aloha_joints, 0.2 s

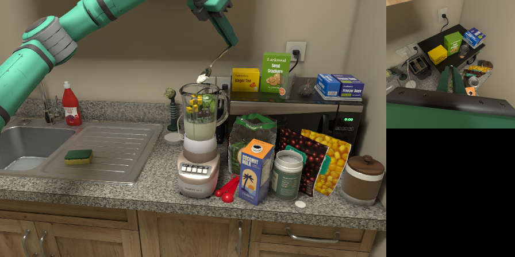R joints -1 111 68 74 -83 -81 -31, 681 -490 478, 46 -48 -75, -72 -69 -1, 12. Camera -259 -495 618, 90 12 -43, 13 -99 -1
[-0.019, 1.941, 1.180, 1.285, -1.456, -1.409, -0.534, 0.09]

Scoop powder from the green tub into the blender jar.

[-0.131, 1.908, 1.139, 1.499, -1.356, -1.301, -0.661, 0.00]
